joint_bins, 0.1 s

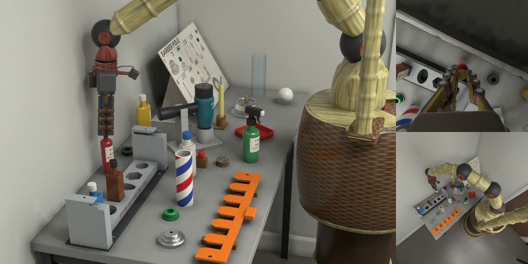R joints -30 35 30 57 1 52 -9, 681 378 156, 7 6 -100, 62 -78 0, 18. Torso joints 255. Camera -294 1675 874, 42 -81 -42, -89 -45 -2

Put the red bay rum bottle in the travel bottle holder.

127 121 127 133 127 132 136 1 128
